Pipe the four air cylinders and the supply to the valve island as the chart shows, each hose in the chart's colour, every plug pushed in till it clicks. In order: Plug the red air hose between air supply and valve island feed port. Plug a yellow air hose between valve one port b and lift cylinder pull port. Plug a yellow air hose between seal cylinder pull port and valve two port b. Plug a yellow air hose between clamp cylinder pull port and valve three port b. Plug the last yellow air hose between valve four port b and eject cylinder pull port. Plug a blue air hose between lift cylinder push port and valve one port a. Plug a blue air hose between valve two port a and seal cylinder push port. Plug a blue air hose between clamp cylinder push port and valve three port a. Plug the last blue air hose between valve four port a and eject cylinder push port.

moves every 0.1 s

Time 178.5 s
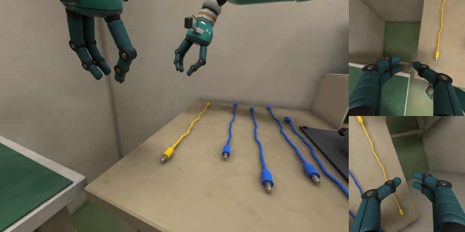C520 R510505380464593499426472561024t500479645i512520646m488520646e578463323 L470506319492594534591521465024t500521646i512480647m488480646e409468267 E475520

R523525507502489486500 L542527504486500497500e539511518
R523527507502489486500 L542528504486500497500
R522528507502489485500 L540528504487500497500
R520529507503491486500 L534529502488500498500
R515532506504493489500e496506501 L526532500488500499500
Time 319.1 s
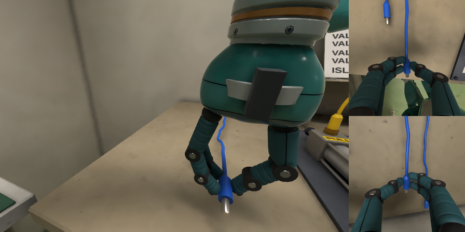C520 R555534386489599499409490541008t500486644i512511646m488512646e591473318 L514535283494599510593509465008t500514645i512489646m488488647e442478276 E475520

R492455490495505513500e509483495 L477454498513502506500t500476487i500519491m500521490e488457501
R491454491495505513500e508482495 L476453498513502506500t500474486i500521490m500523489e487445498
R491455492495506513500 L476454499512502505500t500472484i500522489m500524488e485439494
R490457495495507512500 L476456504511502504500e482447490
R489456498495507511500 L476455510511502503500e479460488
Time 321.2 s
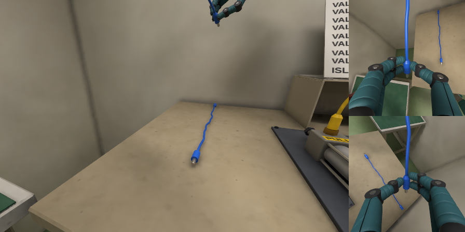C520 R534462385432573491448461576008t500486644i512511646m488512646e576449321 L474462304489572568588539473008t500514645i512489646m488488647e407429254 E475520

B496500495
B490500486
R501499498 B482500475
B475500465
B469500456
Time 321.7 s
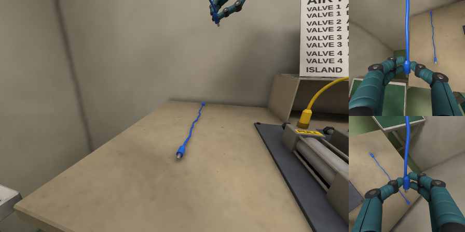C520 R534462384432573491448461576008t500486644i512511646m488512646e576449321 L474462304489573568588539473008t500514645i512489646m488488647e407429254 E475520

B464501448
B458501441
B453502434
B449502429
B447502424
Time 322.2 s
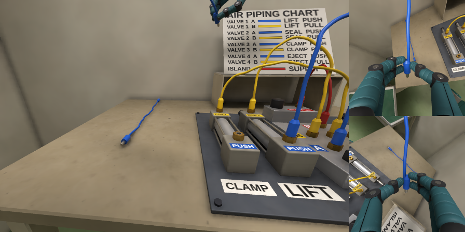C520 R534462385432573491448461576008t500486644i512511646m488512646e576449321 L474462304488573568588539473008t500514645i512489646m488488647e407429254 E475520

B445503421
B443503419
B443503419
B443503419
B445503422
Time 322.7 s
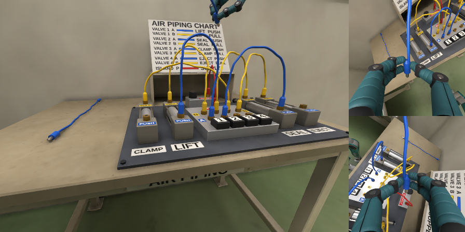C520 R534462384432573491448461576008t500486644i512511646m488512646e581449316 L474462304488573568588540473008t500514645i512489646m488488647e410429254 E475520

B448502426
B452502431
B456502437
B461501444
B466500452
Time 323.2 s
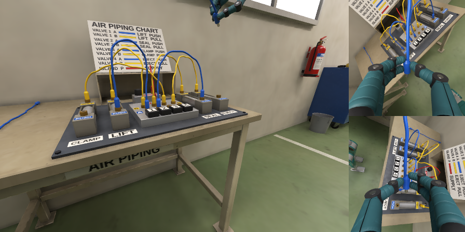C520 R534462384432573492448460576008t500486644i512511646m488512646e576449321 L474462303488572568588540473008t500514645i512489646m488488647e407429254 E475520

B472500461
B479500470
B486500480
B494500490
hold
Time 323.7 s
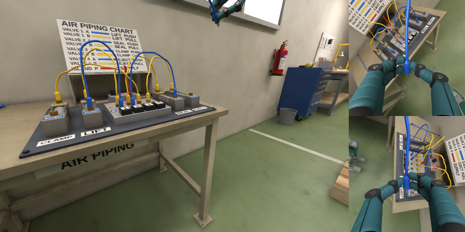C520 R534462384432573492448460576008t500486644i512511646m488512646e576449321 L474462303488572568588540473008t500514645i512489646m488488647e407429254 E475520

hold
hold
hold
hold
hold
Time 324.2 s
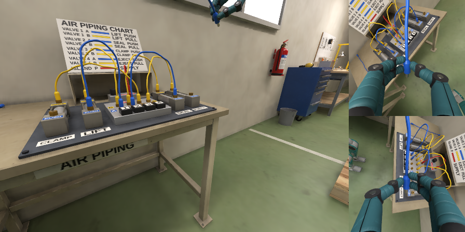C520 R534462384432573491448461576008t500486644i512511646m488512646e576449321 L474462303489572568588539473008t500514645i512489646m488488647e407429254 E475520

hold
hold
hold
R494500499500502501500 L493500502501499500500
R486501498499504503500 L484500505503499499500
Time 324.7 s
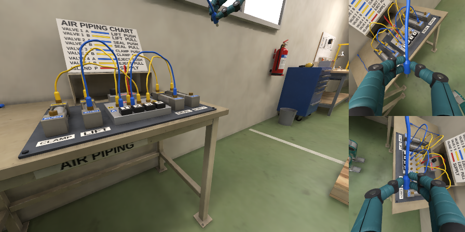C520 R533462384432573492449460576008t500486644i512511646m488512646e577450321 L473462304488572568588540473008t500514645i512489646m488488647e406429254 E475520

R476501497498508506500 L472501508506498499500
R467500496497511509500 L461501511509497498500
R460500494497513510500t500521490i500484492m500483492 L454501513510496498500
R457500493496514511500t500523488i500482491m500480491 L450500514510496498500
R456500493496514512500t500526486i500479490m500478490e515514495 L449500515511496498500e466517467
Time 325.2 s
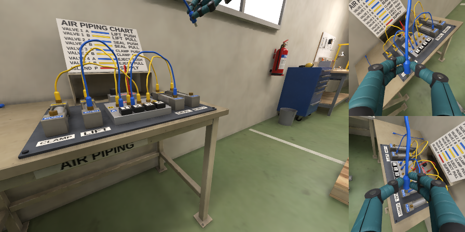C520 R512462382420560505475459588008t500486644i512511646m488512646e587459319 L450462311486560579591539486008t500514645i512489646m488488647e390437242 E475520

R456500494497514512500t500527485i500478489m500477489e511509497 L449501515511495498500e468517466
R455500494497514512500 L449501514511495498500e472517465
R456502494496514511500 L450501514511496498500e476518466
R456500494497514511500e500504500 L450499515511496498500e480516466
R456503495497514511500e495504502 L451502515511496497500e483516470
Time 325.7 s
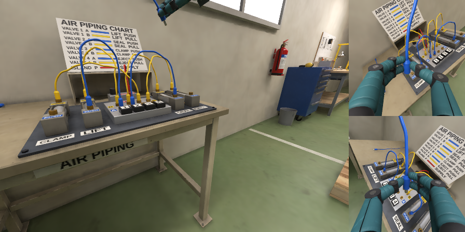C520 R488462380414544524507462592008t500486644i512510646m488511646e590463318 L422462319482544588593537501008t500514645i512489646m488488647e375447224 E475520

R462508497496512511500 L458507515510495497500
R470520500495510510500 L467518515509495496500t500479489i500516492m500518491
R482532504494508509500t500525487i500480490m500479490 L480529516508495495500t500480490i500516493m500518492
R493543507494506508500t500519491i500485493m500484493 L492539515507495494500i500515493m500517492
R499551510494505507500 L501547515506496493500t500479490i500516493m500518492
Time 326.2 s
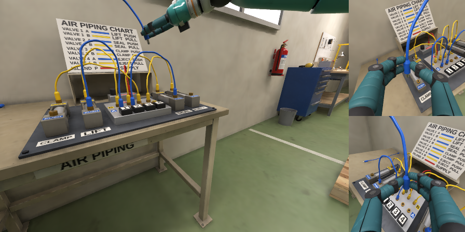C520 R477478382412533534527474593008t500486644i512511646m488512646e588471319 L410476328477532592595527514008t500514645i512489646m488488647e371459219 E475520

R502554512493505507500e501529498 L504549515506496493500t500480490i500515493m500517492e503547517
R503556513493504507500e499534497 L505551515506495493500e507561517
R502557512494504507500e495540496 L505551515506495493500e512572514
R500552511495504507500e491543495 L503547516507496494500t500478488i500518491m500519491e518573507
R497547511496503507500e486546493 L501544516507496496500t500475486i500520490m500522489e523570502
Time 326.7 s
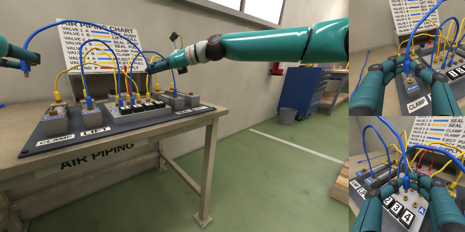C520 R477504388411526537535488593008t500486644i512511646m488512646e586490317 L412500335474526593596513523008t500514644i512489646m488488647e376491226 E475520

R492540510498502508500e479547492 L499539517507497498500t500472484i500522489m500524488e525563498
R487535509500501508500 L497534518507499500500e527555496
R485529508502501507500 L496529517508500501500e527548494
R486524507503501506500 L496525515507500501500e527540495
R489519505502501505500 L497519511505500501500e522529496
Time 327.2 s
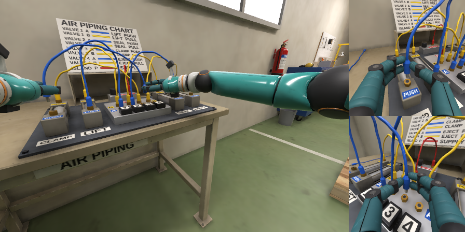C520 R470523392409513539538492592008t500486644i512511646m488512646e573513312 L411518345472514595596509527007t500513644i512489646m488488647e390519224 E475520

R492511503 L498511507504500501500t500475486i500520490m500522489e515518498
R496506501501500501500 L499505503t500478489i500518492m500520491e508509499
L500502501t500481491i500515493m500517493
hold
hold
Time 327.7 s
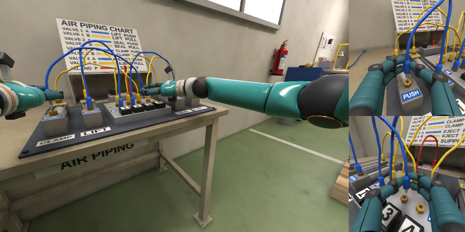C520 R469525393408511539538492592008t500486644i512511646m488512646e568517311 L410520346472511595596509527008t500513644i512489646m488488647e394524224 E475520

hold
hold
hold
L500499500
L499499501
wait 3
R500505498 L500505499
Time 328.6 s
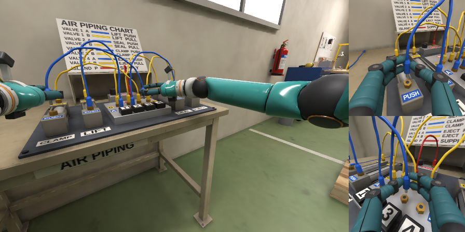C520 R469525393408511539538492592008t500486644i512511646m488512646e568516311 L410520347472511595596509527008t500513644i512489646m488488647e394524224 E475520

R499510497499500500500 L500510499e508510496
R499512498 L500512500500499500500e511513496
R499509499 L500510500e510511497
R500508499 L500508500e509510496
R500507500 L500507500e508508496
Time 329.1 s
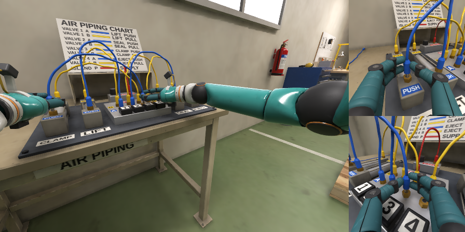C520 R468530392408512538538493592008t500486644i512511646m488512646e567519309 L410525346471511595596509528008t500513644i512489646m488488647e399529222 E475520

Le505505498
R500503500
Rt500522489i500483492m500481491 Lt500478489i500518492m500520491
Rt500525487i500480491m500479490 Lt500475486i500520490m500522489
Rt500527485i500478489m500477489 L499502500t500473485i500522489m500524488
R501505500499500498500 L500505500499500500500
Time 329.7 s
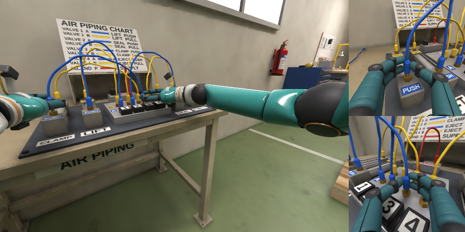C520 R468531392408511538538493592008t500486644i512511646m488512646e566520309 L410526346471511595596509528008t500513644i512489646m488488647e400531222 E475520

R501508500498500495500 L500508500497500500500
R500511500497500493500 L500512500496500499500
R500514500497500492500 L499514500496500499500
R500518500 L499517500496500499500
R500520500 L499519501
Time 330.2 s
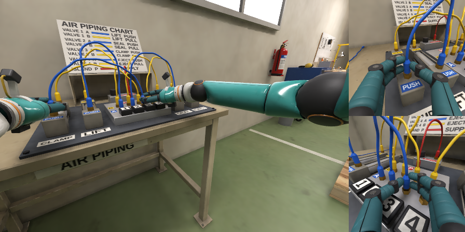C520 R468533392410519539538492592008t500486644i512511646m488512647e567516312 L410528347472513595596509527008t500513644i512489646m488488647e400531222 E475520

R501518500 L499516501
hold
R500516500
hold
L499514501
R500512500 L499511501
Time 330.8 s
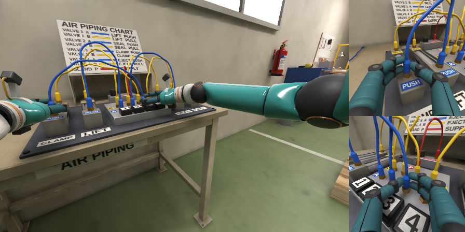C520 R468534393410519539538492592008t500486644i512511646m488512647e566517312 L410529347472513595596510527008t500513644i512489646m488488647e400531222 E475520

R500507500 L499506501
R500502500 L500502501
R500498500 L500498501e494494502
R500498500 L500497501
hold
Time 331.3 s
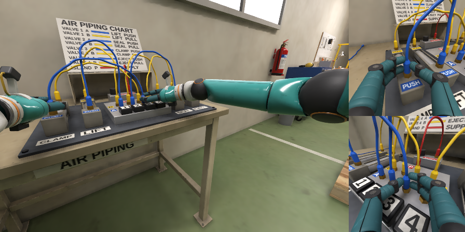C520 R469533392410521538538492592008t500486644i512510646m488512647e569514312 L410528346471516595596509527007t500513644i512489646m488488647e399529222 E475520

Rt500522489i500483492m500481491 L500498500t500478489i500518492m500520491
Rt500520490i500484493m500482492 Li500517492
Rt500521489i500483492m500481491 Lt500477488i500518491m500520490
Rt500515493i500489495m500487494 Lt500484492i500512494m500514493
Rt500503499i500500499m500499498 Lt500497498i500500498m500502497
Rt500494501i500508501m500507500 Lt500506501i500492501m500493500
Rt500493501i500510501m500508500 Lt500508501i500491501m500492500
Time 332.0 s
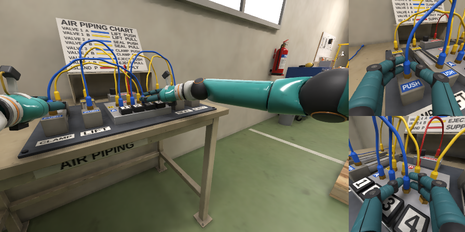C520 R468532392410521538537492592012t500484645i512512646m488514646e569514312 L410527346472516595596509527011t500515644i512487645m488486646e399529222 E475520

Rt500493501i500509501m500508500 Lt500508501i500491501m500493500
R500504500499500499500t500496500i500504500m500504500 Lt500504500i500496500m500497500
R500503500t500499500m500501500 Lt500501500i500499500
hold
Rt500501500
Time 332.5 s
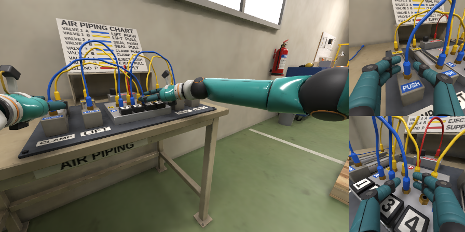C520 R468532392410522538537493592025t500478645i512520646m488520647e569514312 L410527346471516595596510527025t500522645i512480646m488480646e399529222 E475520

L500502500
R500502500
R501502500
R503501499 L501500497
R505499497 L502499494
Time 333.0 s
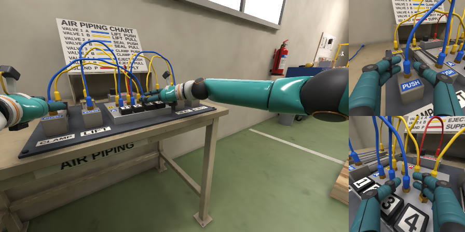C520 R469533392410522538537493592024t500479645i512520646m488520647e570514312 L411528346472516595596509527025t500521645i512480646m488480646e399529222 E475520

R511496495 L503497488
R517493494 L505494483
R521488492 L506488479e493499487
R522482491 L506483477e490496487
R523476490 L506476475e489494489
